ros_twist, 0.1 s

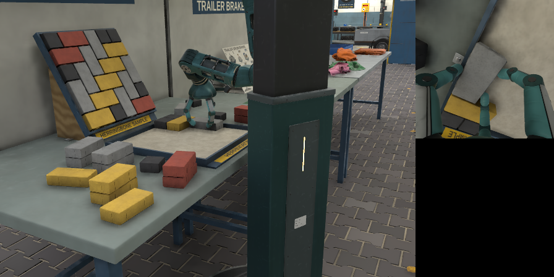R 291 42 36, 3 -2 -100, -48 88 -3, 68, tips 0 -55 152, 31 18 151, -31 18 151. Base. Camera -945 791 414, 81 -50 -29, -53 -85 -2

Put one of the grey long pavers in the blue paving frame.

twist: {linear: {x: -0.002, y: -0.004, z: 0.053}, angular: {x: 0.00, y: 0.00, z: 0.00}}
gripper: {position: 0.075}
thumb: {thumb_x: 0.000, thumb_y: -0.043, thumb_z: 0.000}
index: {index_x: 0.060, index_y: 0.038, index_z: 0.004}
middle: {middle_x: -0.059, middle_y: 0.037, middle_z: 0.004}
cmd_vel: {linear: {x: 0.000, y: 0.000}, angular: {z: 0.00}}
